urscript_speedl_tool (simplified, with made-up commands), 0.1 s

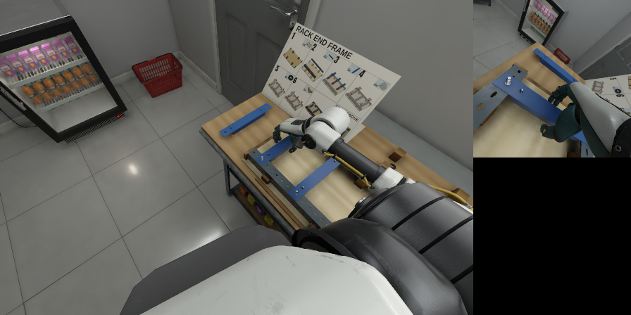R 173 639 463, -3 100 -1, -63 -1 77, 49, tips 15 15 124, 24 79 126, 6 79 126, -10 39 63, -22 39 56. Base. Head -26 57. Camera 709, 0 84 54, 100 0 0

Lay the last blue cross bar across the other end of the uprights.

speedl(in_tool([-0.003, 0.001, -0.003, 0.00, 0.00, 0.00]), a=5)
rq_move(126)
set_thumb([0.000, 0.000, 0.000])
set_index([0.000, 0.000, 0.000])
set_middle([0.000, 0.000, 0.000])
set_ring([0.000, 0.000, 0.000])
set_little([0.008, 0.000, 0.017])
set_base([0.000, 0.000, 0.00])
set_head([0.00, 0.00])
